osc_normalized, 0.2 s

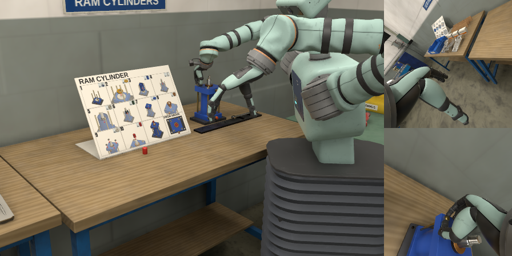R 468 -473 156, 0 0 -100, 36 -93 0, 4, tips 15 27 90, 15 50 92, 5 36 62. L 328 436 308, 0 0 -100, -94 -35 0, 81, tips 13 10 103, 18 -89 104, 3 -90 105. Base. Camera 346 1295 576, 8 -94 -33, -100 -9 1

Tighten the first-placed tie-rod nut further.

[0.002, 0.004, -0.001, 0.013, -0.001, -0.010, 1.00, 0.006, 0.074, -0.030, 0.011, -0.033, -0.035, 0.000, 0.006, -0.014, 0.000, 0.000, 0.000, 0.000, 0.000, 0.000, -1.00, 0.000, 0.000, 0.000, 0.000, 0.000, 0.000, 0.000, 0.000, 0.000, 0.000, 0.000, 0.000]
